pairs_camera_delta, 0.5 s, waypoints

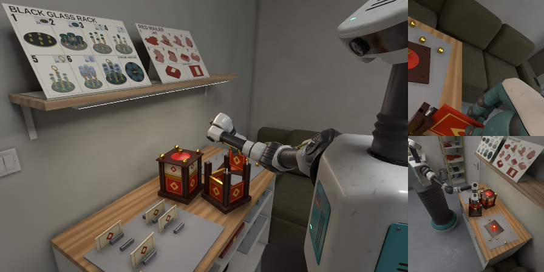R 170 90 1192, 4 93 37, 83 -24 51, 0, tips 15 39 124, 25 52 126, 7 54 125, -10 43 56, -22 42 51. Base. Camera 724, 0 -94 -33

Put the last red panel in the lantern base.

position x=+0 y=+90 z=+31 thumb thumb_x=+3 thumb_y=+18 thumb_z=-7 index index_x=-3 index_y=-8 index_z=-3 middle middle_x=-1 middle_y=-9 middle_z=-5 ring ring_x=+0 ring_y=+0 ring_z=+0 little little_x=+0 little_y=+0 little_z=+0 | base forward=+0 left=-1 turn_left=+0.0
